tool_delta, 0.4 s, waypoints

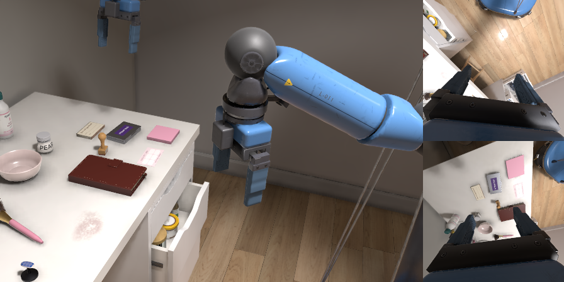R -227 426 1182, -7 98 -16, 92 1 -38, 84. L 70 449 625, 0 100 0, 48 0 -88, 94. Camera 700, 3 51 86, 100 -6 0

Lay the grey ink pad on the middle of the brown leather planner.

R516500597500500500500 L501500598500500500500
